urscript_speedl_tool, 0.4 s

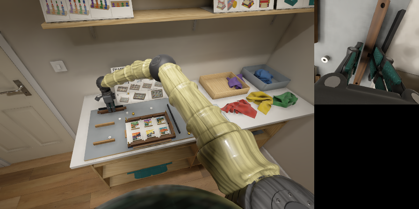R -345 748 731, 0 100 0, -24 0 97, 29. Base. Head -24 44. Camera 1651, 0 70 72, 100 0 0

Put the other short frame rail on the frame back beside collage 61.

speedl(in_tool([0.000, -0.001, 0.007, 0.00, 0.00, 0.00]), a=5)
rq_move(190)
set_base([0.000, 0.000, 0.000])
set_head([0.00, 0.00])
